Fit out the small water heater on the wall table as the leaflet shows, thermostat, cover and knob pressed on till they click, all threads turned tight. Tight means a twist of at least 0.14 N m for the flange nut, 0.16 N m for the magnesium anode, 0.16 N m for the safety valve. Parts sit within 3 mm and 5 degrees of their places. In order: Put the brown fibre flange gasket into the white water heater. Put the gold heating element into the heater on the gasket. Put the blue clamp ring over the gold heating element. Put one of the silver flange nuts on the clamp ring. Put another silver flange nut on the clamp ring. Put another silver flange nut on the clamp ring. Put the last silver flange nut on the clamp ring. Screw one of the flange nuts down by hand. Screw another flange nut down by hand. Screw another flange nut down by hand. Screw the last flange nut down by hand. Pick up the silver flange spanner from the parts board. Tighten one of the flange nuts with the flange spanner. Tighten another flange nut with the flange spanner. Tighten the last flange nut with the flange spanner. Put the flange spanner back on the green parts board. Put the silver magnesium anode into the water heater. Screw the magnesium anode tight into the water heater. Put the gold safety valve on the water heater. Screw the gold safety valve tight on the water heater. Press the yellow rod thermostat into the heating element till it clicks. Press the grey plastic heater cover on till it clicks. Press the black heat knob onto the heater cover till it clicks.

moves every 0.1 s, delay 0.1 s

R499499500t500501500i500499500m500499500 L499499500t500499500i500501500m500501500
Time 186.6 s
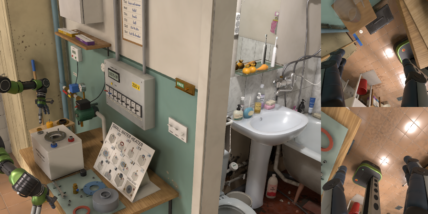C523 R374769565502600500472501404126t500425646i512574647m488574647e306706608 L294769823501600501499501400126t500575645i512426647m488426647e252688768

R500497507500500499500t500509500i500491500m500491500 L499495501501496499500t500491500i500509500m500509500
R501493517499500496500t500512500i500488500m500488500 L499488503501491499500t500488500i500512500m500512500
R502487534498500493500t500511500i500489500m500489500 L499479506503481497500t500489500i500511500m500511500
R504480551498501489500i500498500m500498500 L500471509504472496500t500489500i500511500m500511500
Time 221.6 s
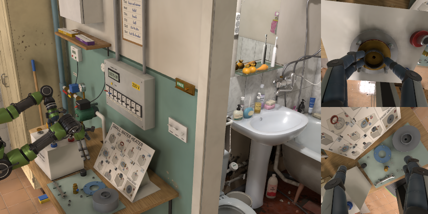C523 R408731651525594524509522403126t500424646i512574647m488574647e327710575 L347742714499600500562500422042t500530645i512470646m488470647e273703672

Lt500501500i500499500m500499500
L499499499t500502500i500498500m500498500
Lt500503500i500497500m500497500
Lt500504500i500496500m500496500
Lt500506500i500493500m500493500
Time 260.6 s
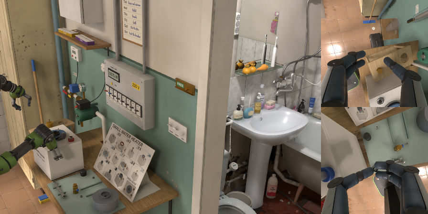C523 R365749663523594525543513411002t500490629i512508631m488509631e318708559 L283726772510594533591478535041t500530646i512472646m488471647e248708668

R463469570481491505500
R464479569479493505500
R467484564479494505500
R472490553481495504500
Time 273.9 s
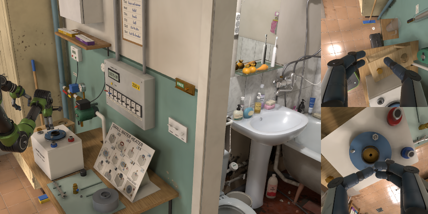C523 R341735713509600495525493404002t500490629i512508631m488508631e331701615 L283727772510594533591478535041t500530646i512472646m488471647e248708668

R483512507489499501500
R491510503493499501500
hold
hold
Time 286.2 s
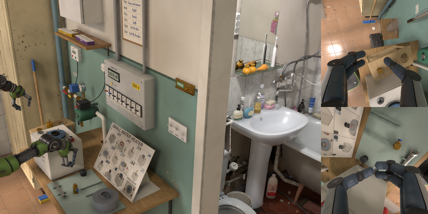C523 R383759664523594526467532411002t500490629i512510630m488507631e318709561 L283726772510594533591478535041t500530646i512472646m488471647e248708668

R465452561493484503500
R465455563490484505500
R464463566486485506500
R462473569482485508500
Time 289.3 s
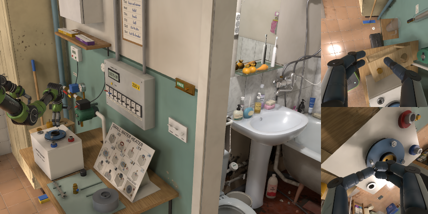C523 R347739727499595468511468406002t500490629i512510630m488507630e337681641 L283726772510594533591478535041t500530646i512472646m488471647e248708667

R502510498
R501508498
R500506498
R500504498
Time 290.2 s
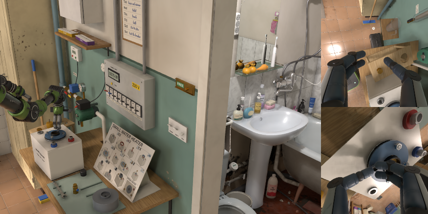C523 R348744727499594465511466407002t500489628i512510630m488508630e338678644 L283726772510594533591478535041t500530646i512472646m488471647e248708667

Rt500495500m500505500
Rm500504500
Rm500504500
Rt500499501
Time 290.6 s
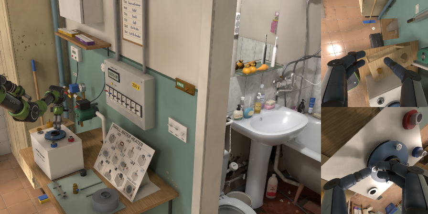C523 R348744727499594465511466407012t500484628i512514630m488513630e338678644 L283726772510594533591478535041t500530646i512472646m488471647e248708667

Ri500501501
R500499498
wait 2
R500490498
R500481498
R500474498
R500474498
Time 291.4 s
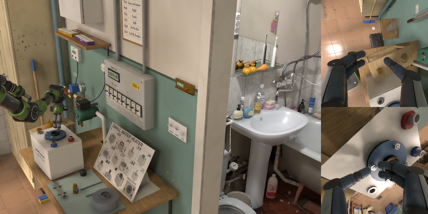C523 R348742727499594465511466407014t500484629i512515631m488515630e337679644 L283726772510594533591478535041t500530646i512472646m488471647e248708667

R500480498
hold
hold
hold
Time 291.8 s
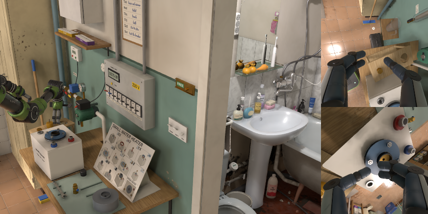C523 R348735727499594466511466407014t500484629i512515631m488515630e337679644 L283726772510594533591478535041t500530646i512472646m488471647e248708667

hold
hold
R500497498 L500496498
R500491498e501489502 L500490498e501491502
R500483498e501481502 L500483498e501484502
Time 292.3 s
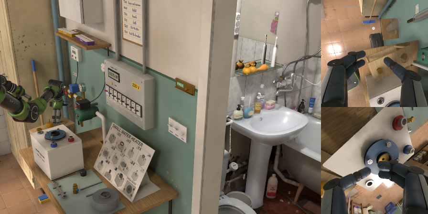C523 R348735727499594465511466407014t500484629i512515631m488515630e337679644 L283726772510594533591478535041t500530646i512472646m488471647e248708667

R500479499e501476503 L500480499e501479502
R500483498e501480502 L500483498e501482502
hold
hold
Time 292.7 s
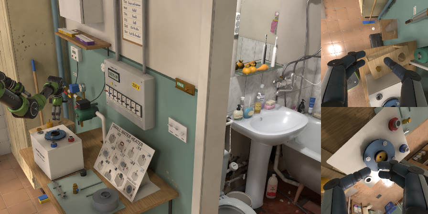C523 R348729727499594465511466407014t500484629i512515631m488515630e338673644 L283721772510594533591478535041t500530646i512472646m488471647e248703667

hold
hold
Rt500498502i500502501m500502502
Rt500487511i500513510m500513511
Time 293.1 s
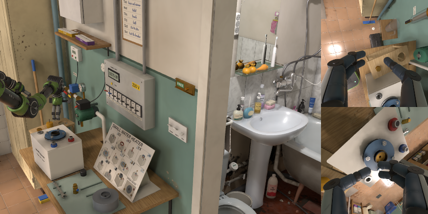C523 R348729727499594465511466407014t500484629i512515631m488515630e337672644 L283720772510594533591478535041t500530646i512472646m488471647e248702667

Rt500466518i500534517m500534518
Rt500452515i500545515m500545515
Rt500457506i500542506m500542506
hold
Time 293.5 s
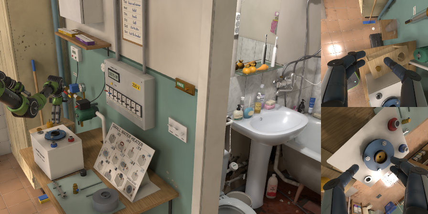C523 R348729727499594465511466407089t500445648i512552649m488551649e337672644 L283720772510594533591478535041t500530646i512472646m488471647e248702667

Rt500486497i500516497m500516497
hold
Ri500505499m500505499
R500499498501499500500t500507500i500491500m500492500
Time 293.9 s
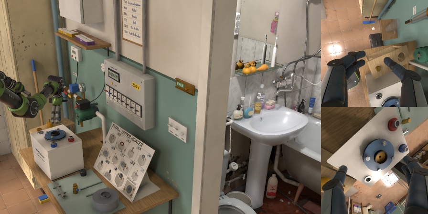C523 R348729727499594465511466407126t500426646i512573646m488573647e338672644 L283720772510594533591478535041t500530646i512472646m488471647e248702667

R500499498502497501500t500512500i500487500m500488500
R500500498504495501500t500511500i500488500m500488500
R500500498506492502500t500510500i500489500m500489500
R500502497508489503500t500511500i500488500m500489500
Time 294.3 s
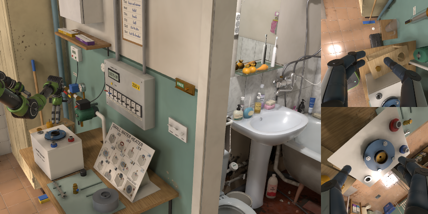C523 R348729727499595468514468406107t500437646i512560647m488561647e338673643 L283720772510594533591478535041t500530646i512472646m488471647e248702667

R499502497509485503500t500511500i500488500m500489500
R500502497510482503500t500510500i500488500m500489500
R499503497511479503500t500510500i500488500m500489500
R500503497511477504500t500511500i500488500m500488500
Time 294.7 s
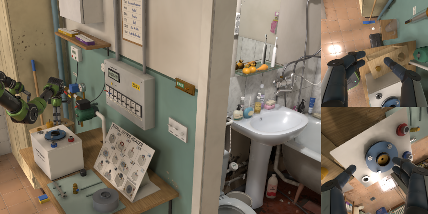C523 R348730727501597477531478407081t500449646i512546647m488548647e338678638 L283720772510594533591478535041t500530646i512472646m488471647e248702667

R499503497511475504500t500511500i500488500m500488500
R500503497510475503500t500511500i500488500m500488500
R500503497510474502500t500512500i500488500m500488500
R500503498509474502500t500512500i500488500m500488500
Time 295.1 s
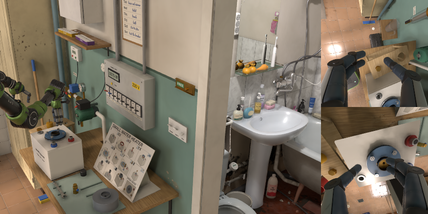C523 R348731727502599489555490417054t500462646i512532647m488534647e339682634 L283720772510594533591478535041t500530646i512472646m488471647e248702667

R500503498508474501500t500513500i500488500m500487500
R500502498507474501500t500513500i500488500m500487500
R500502498506474500500t500513500i500495500m500489500
R500502498506473500500t500507500i500494500m500494500
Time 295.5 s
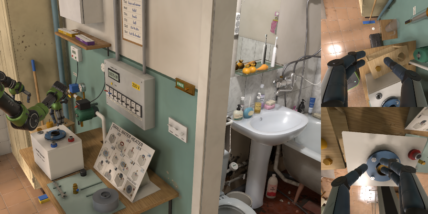C523 R348732727503600499577497436024t500478646i512519647m488519647e340683632 L283720772510594533591478535041t500530646i512472646m488471647e248702667

R499502498505473500500t500502499i500498499m500498499
R499503498504473500500t500503498i500495499m500497499
R500503498503473499500t500503499i500499499m500498499
R500503498502473499500t500504500i500499500m500498500
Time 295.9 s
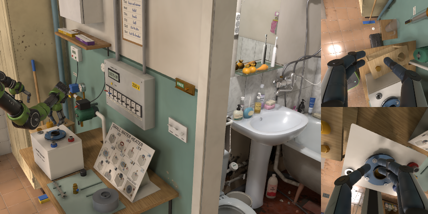C523 R348733727502600505593500462014t500483645i512515646m488515646e341682633 L283720772510594533591478535041t500530646i512472646m488471647e248702667

R500503498502473499500t500502500
R500502499501473499500m500499500
R500503498500473499500t500499500m500501500
R500502499499473499500m500501500
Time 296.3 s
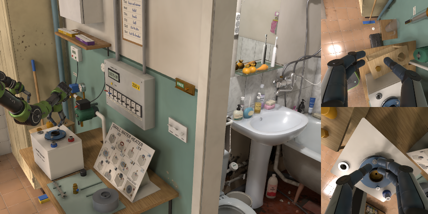C523 R348735727502600507600499491011t500486645i512514646m488513646e343679636 L283720772510594533591478535041t500530646i512472646m488471647e248702667

R500503498498473499500
R500502499497473499500
R500503498497475499500
R499502498496478500500
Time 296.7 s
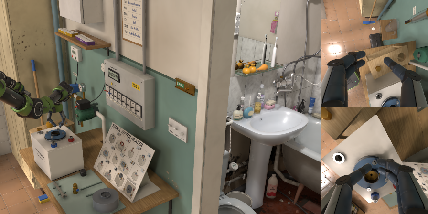C523 R348736727501600506598497522012t500485645i512514646m488514646e344672642 L283720772510594533591478535041t500530646i512472646m488471647e248702667

R499502498496481500500
R499502499496484500500
R500501498497488501500
R500500498497492501500
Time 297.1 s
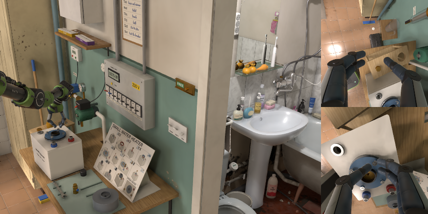C523 R348737727501600502591499542012t500485645i512514646m488514646e344663650 L283720772510594533591478535041t500530646i512472646m488471647e248702667

R500499497
R500498497499498500500
hold
hold
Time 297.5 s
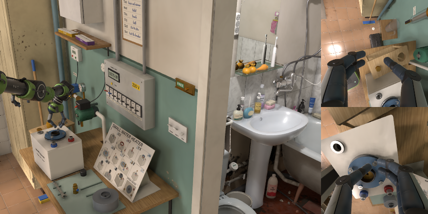C523 R348737727500600500589500546012t500485645i512514646m488514646e345655655 L283720772510594533591478535041t500530646i512472646m488471647e248702667

hold
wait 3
R499498496
hold
hold
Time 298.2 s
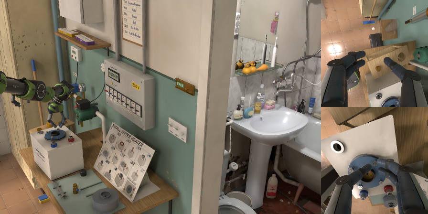C523 R348737727500600500589500546012t500485645i512514646m488514646e345655655 L283720772510594533591478535041t500530646i512472646m488471647e248702667

hold
hold
R500500496501503500500
R499503495501506500500
R499508495501507500500
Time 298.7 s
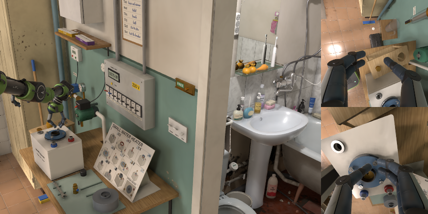C523 R348737727500600500589500546012t500485645i512514646m488514646e345656654 L283720772510594533591478535041t500530646i512472646m488471647e248702667

R499511495t500503500i500497500m500496500
R500509496500504500500t500504500i500496500
R500505497500503500500m500496500
R500501498500504500500t500504500i500499500m500495500
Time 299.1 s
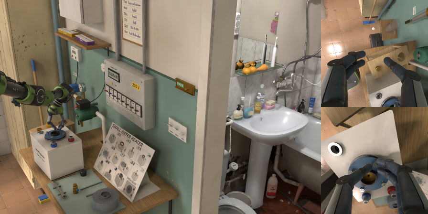C523 R348740726500600500591500540008t500487645i512513646m488512646e345660652 L283720772510594533591478535041t500530646i512472646m488471647e248702667

R499500498500508500500t500504500i500501500
R500500498500524500500t500499500m500495500
R500500498500543500500t500503498i500497499m500497498
R500500498500558500500t500511495i500491497m500492496
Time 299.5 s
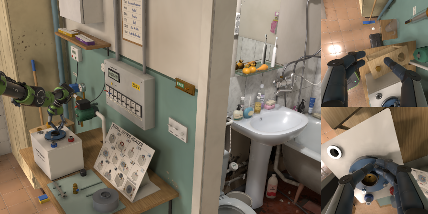C523 R348741727500600500595500531004t500489646i512512646m488509647e345662650 L283720772510594533591478535041t500530646i512472646m488471647e248702667

R499500498501565500500t500519490i500486494m500488493
R500499498501568500500t500520490i500486494m500487494
R501500498501569500500t500516492i500488495m500491496
R501501497501569501500t500511495i500492497
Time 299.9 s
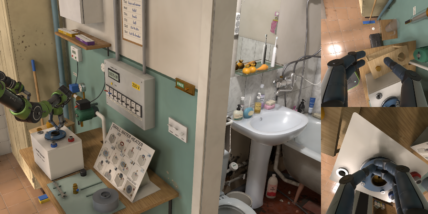C523 R347740727501600500594499467000t500496642i512506644m488502643e343678637 L283720772511594533591478535041t500530646i512472646m488471647e248702667

R501501496501568501500t500512494i500491496
R501502496501568501500m500493497
R501502496501565500500
R500501496501546500500t500508496i500495498m500498499
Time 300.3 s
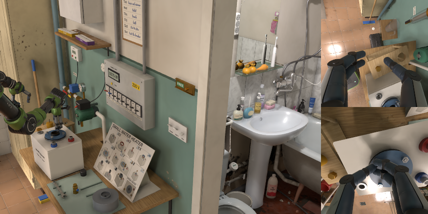C523 R348740727500600499546499411000t500495642i512505644m488501643e338687627 L283720772510594533591478535041t500530646i512472646m488471647e248702667

R499500496501524500500t500498501i500503501m500506502
R499499496500507500500t500491503i500508502m500512503
R499498496500496500500t500490503i500510502m500513503
R499498497499477499500t500489503i500508502m500509502
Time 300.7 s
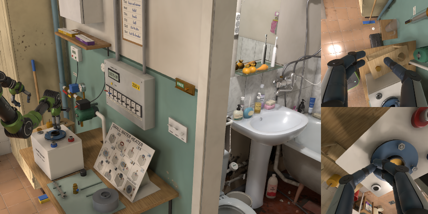C523 R348740727500600501509501400000t500493643i512507645m488505645e335690624 L283720772510594533591478535041t500530646i512472646m488471647e248702667

R500499499500457499500t500491502i500503501m500504501
R500499500500442500500
R500499499500435501500t500499500
R499499499500433501500t500503500
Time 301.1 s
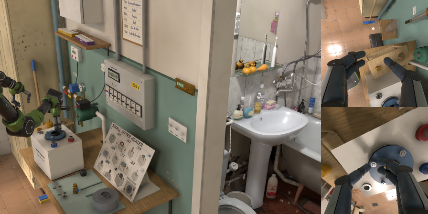C523 R348740726501600499544499410015t500482646i512514647m488513646e337688626 L283720772510594533591478535041t500530646i512472646m488471647e248702667

R499498498501432501500
R499498498501432501500m500502501
R499498498500433502500t500505499i500496500m500497500
R499499498500436501500t500506500i500495500m500495500
